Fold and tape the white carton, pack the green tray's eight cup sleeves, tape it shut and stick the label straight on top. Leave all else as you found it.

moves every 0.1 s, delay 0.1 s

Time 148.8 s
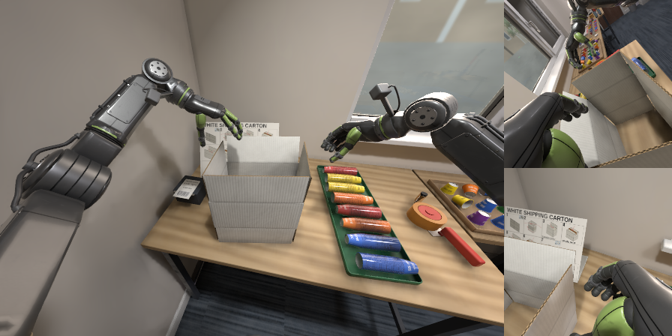C538 R565571360444583501507503600060t515509624i521584626m504584626r487585621l473587610e627565277 L480565366521598501402521496096t515512623i521396625m504394625r487393622l472396602e426552303 E495538

hold
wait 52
R498512500499502500500 L495512498499499500500
R496525502498503501500 L492525497497499500500
R486526501500501500500 L498530497499500500500
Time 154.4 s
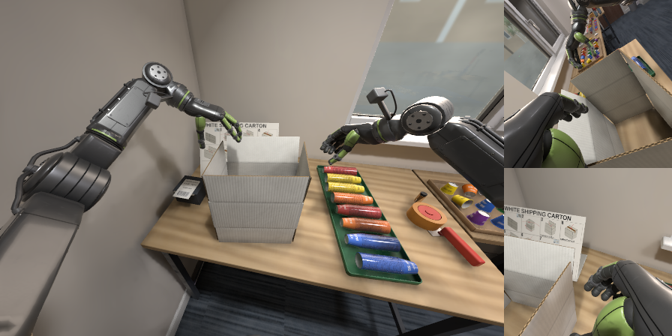C538 R564575361444583501509504600060t515509624i521584626m504584626r488585621l473587610e627565277 L479569366520598500402520495096t515512623i521396625m504394625r487393622l472396602e424554303 E495538

R475518500502498499500 L509525498502501500500
R469505499 L520511497502501499500
R468494499 L527498497
R470492499 L528495497501500500500
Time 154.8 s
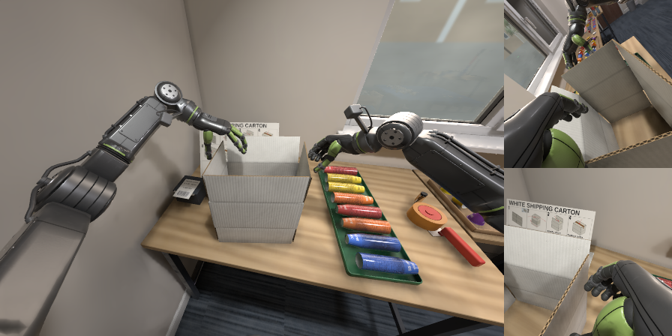C538 R552581361444583501507503600060t515509624i520584626m504584626r488585621l473587610e624569282 L487577366521598500402521496096t515512623i521396625m504394625r487393622l472396602e426561303 E495538

R470496499 L528498497
R469503500500500498500i501499500 L527503497
R467508499500500497500 L528508497t500495502e515501504
R470513499500499496500 L525513497500501501500t500492503
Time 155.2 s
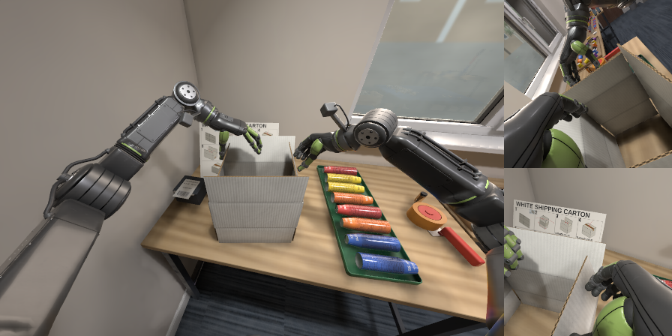C538 R540582362447584502509503600061t515509624i519586625m504584626r488585621l473587610e618570290 L498578365520598501402520496096t515520620i521396625m504394625r487393622l472396602e431561305 E495538

R474517499500499495500i503498500 L521515498t500490504
R481521498500499495500i503498500 L518515498500500501500t500487505
R488522498500499496500i503498500 L514514498500500502500t500486505
R497520498e500504499 L511514498500500503500t501486505
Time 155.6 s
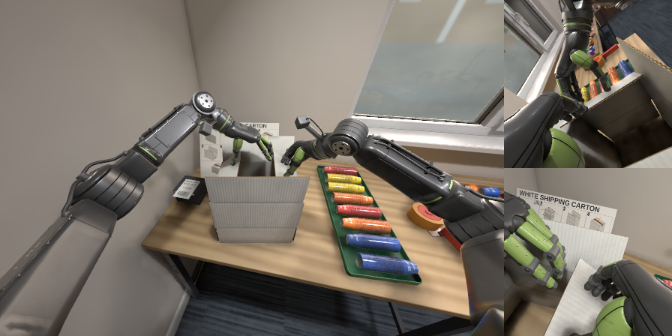C538 R533589362452588502509502600060t515509624i522585625m505584625r488585621l473587610e614572294 L506584365518598501402518496096t515518621i521396625m504394625r487393622l472396602e436563306 E495538

R505517498499499499500i499500500 L508515498500500504500t501487504
R510513498m498500500 L509516498500500505500t501488504
R511510498m498501500r499501501 L509519499500500507500t500490503
R509508499 L509521499500500509500t501491503
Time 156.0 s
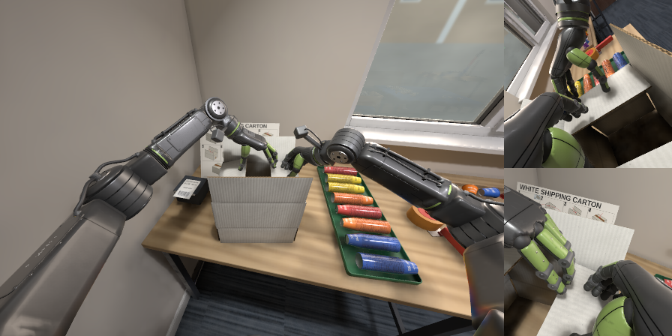C538 R535594362453588503507500600060t515509624i521584625m504584625r490584621l473587610e616573292 L510592365508600501400508496096t515510624i521396625m504394625r487393622l472396602e442564307 E495538

R507507499 L507519500500500508500t501493502
R505506499 L504515500500500504500t501496501
R503502498497500500500t500505500i500495500m501495500r497496501l500496500 L501512499t501497501
R502492493495496500500 L499508499t500499500
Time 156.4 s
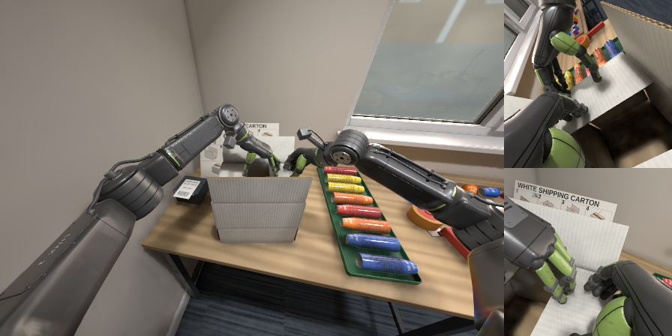C538 R536594362453588502507501600060t515509624i521584625m503584625r489585621l473587610e616574291 L511597365500600501400500496096t515507625i521396625m504394625r487393622l472396602e445564308 E495538

R501480487494491501500t500505500i500495500m500495500r499495500 Lt501500500
R499470482493487501500t500504500i500495500m500495500r500495500l500497500 L498503499499500501500t500501500
R496466478493485499500t500504500i500495500m500495500r500495500l500497500 Lt500501500
R490464476493485498500t500504500i500495500m500495500r500495500l500497500 Lt500502500
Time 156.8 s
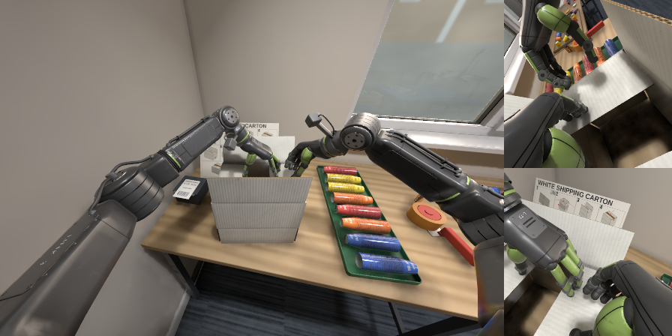C538 R536584354454588485489511599045t515516624i521576625m504576625r487578622l473581610e616568292 L511598365500600500400500496096t515508624i521396625m504395625r487393622l472396602e445564307 E495538

R484463474494485497500t500504500i500495500m500495500r500495500l500497500 L497502498500500500500t500502499
R477466472496486494500t500504500i500495500m500495500r500495500l500497500 Lt500503499m499498500
R471470470498488491500t500504500i500495500m500495500r500495500l500497500 Lt500503499
R465478469501493487500t500504500i500495500m500495500r500494500l500497500 Lt500503499
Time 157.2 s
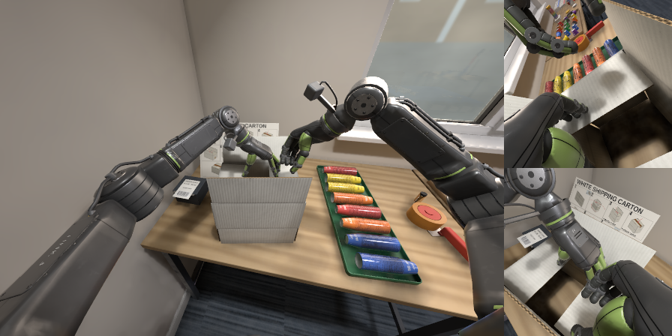C538 R527569341467590471471519594034t515520625i521570625m504570625r487572622l473577610e608560300 L511598365500600500400500496096t515510624i521396625m504394625r487393622l472396602e445565307 E495538

R463486470504498484500t500505500i500495500m500495500r500494500l500497500 Lt500503499
R467497473506503483500t500505500i500495500m500495500r500494500l500497500e465472519 Lt500503499
R473505476506506482500t500505500i500495500m500495500r500494500l500497500e467473515 L498502499
R481510480507509484500t500505500i500495500m500495500r500494500l500496500e472471509
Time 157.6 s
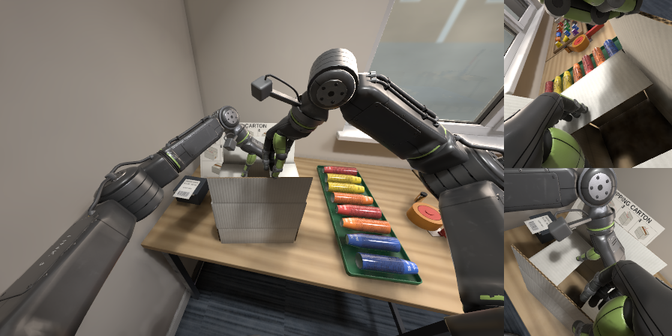C538 R516567331487596477476520595024t515525625i521564625m504565625r487565622l473574610e597551307 L511598365500600500400500496096t515512623i521396625m504393625r487393622l472396602e445565307 E495538

R488513484507509486500t500505500i500495500m500495500r500494500l500496500e479469503
R495514489504505492500t500505500i500494500m500495500r500494500l500496500e490479499 Lm500499499
R500514494500502497500t500505500i500494500m500495500r500494500l500495500e499495499
R502511501t500505500i500494500m500496500r500494500l500495500e503504500 Lt501501499m501499500
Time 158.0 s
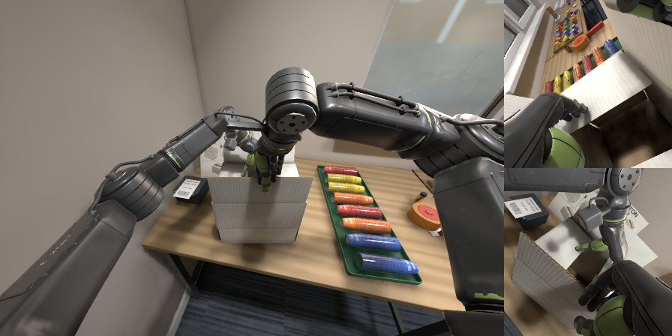C538 R512573326502599486489514598008t515532625i521557626m504554624r487557622l472568610e588539309 L512598365500600500400500496096t515513623i521396625m504393624r487393622l472396602e445565308 E495538

R503512508t500505500i500494500m500498502r500494500l500494500e503508501
R504514515t500505500m499501503r500497500l500494500 Lm501500501
R504516520498500500500t500506500m499503504l500494500
R505520523t500506500l500494500 Lt500502499
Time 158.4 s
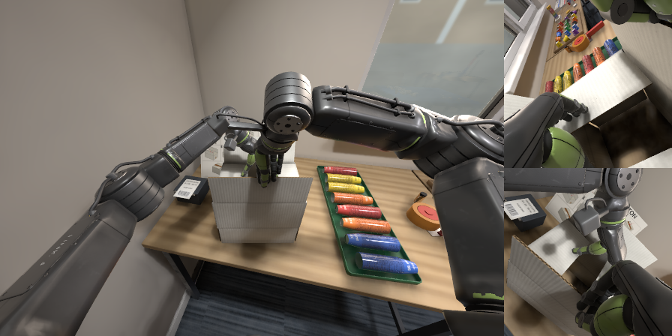C538 R512574331502599487489513599000t515537625i521551626m505544620r488547620l472562610e589540310 L512598366500600501400501496096t515513622i521396625m504392625r487393622l472396602e446565308 E495538

R505525524t500503499i500499500m499508505l500492500 Lt500504499m501502501
R507530522497500500500t500507497i500498499m499507504
R509533520499499500500t500507498 Lt499501499
R512527519503497501500t500506498m500504503 Lm499502500
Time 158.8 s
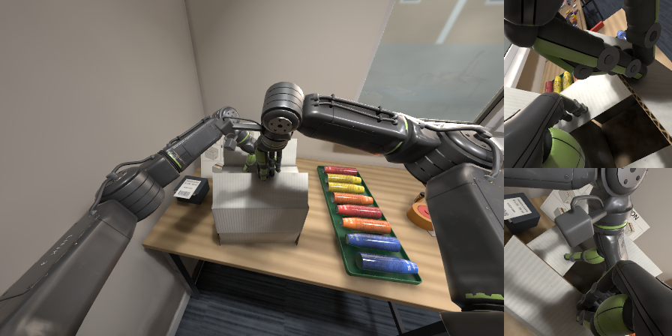C538 R514581343503599487489513599000t515539625i521549625m504547623r487551622l472553610e589545310 L512598365501600500400501496096t517518621i521396625m505393625r487393622l472396602e446565308 E495538

R513521516506495502500m500502502 Lt498498500m498502500
R517518511508493503500
R522520506509491503500 Lt501499501
R524522503509491502500
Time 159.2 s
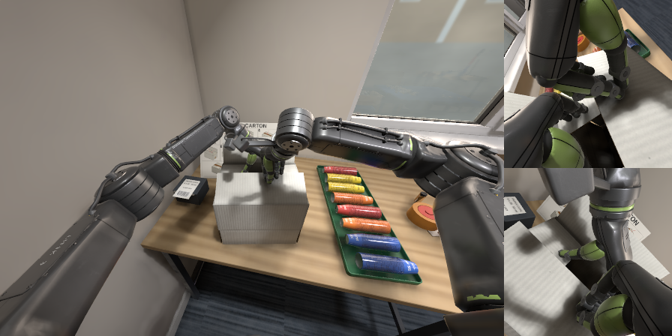C538 R519589348501600497480503598000t515538625i521547624m504548624r487551622l472553610e595550308 L512598365500600500400500496096t513517620i521396625m503393625r487393622l472396602e445565307 E495538

R523521500508491502500t500506498i500502500
R519517498507493502500 Lt503499500m501501500
R514513498505496502500t500511497i500498499m500499500 Lm501501501
R507511498t502524489i499490494m500495497 Lm501501501
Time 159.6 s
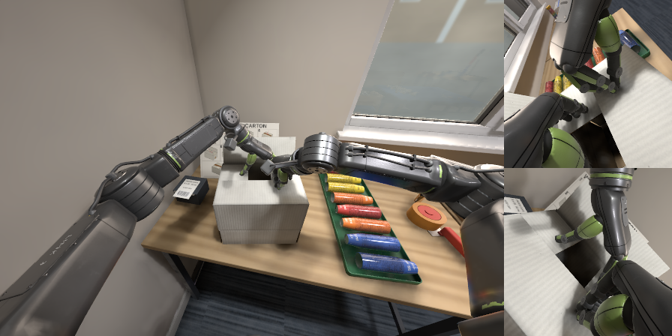C538 R527595348496599510469490594000t516541624i521549625m504549625r487551622l472553610e610558299 L511598365500600500400500496096t513517619i521396625m503394625r487393622l472396602e445565308 E495538

R504511499t503534480i498482490m501491495 Lt503500501
Rt503532480
Lm501502500
Rt504529483 Lt502499500
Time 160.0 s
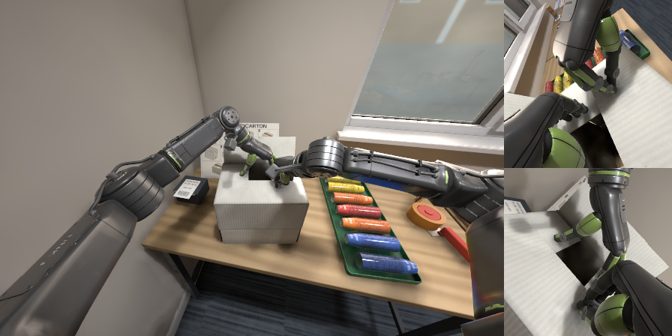C538 R527596349495599511469488594000t515547621i522551625m506547624r487551622l472553610e611559299 L512598366500600501400500496096t515518620i521396625m504393625r487393622l472396602e446565308 E495538

Ri498480490
R504509500 L498501499t501489502i500505500m501507500r500506500l500504502
R507506500499499498500i498479490 L498493499t500482504i500512500m500513500r500512500l500509505
R509503499499498498500t505530482 L499481500t500481504i500510500m500513500r500512500
